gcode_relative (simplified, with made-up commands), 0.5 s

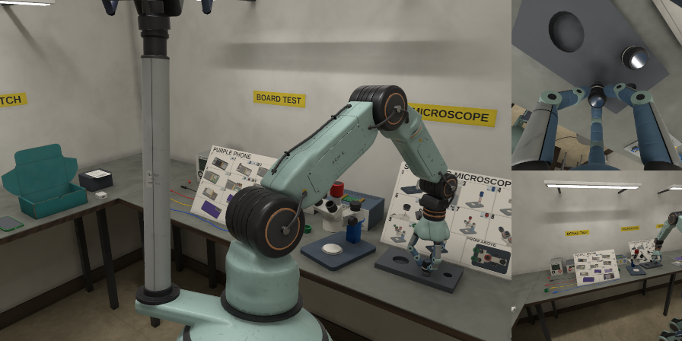R 439 -355 56, 0 0 -100, -16 -99 0, 23, tips 0 -19 146, 17 10 146, -17 10 146. Base. Camera -697 -218 686, 90 31 -31, 33 -95 -1

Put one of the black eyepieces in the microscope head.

G91 G1 X-7.6 Y49.6 Z77.1 A-0.1 B0.2 C8.3 S8.2
M100 (thumb) 0.0 3.1 -1.7
M100 (index) -4.3 -2.0 -3.0
M100 (middle) 3.3 -2.7 -3.2
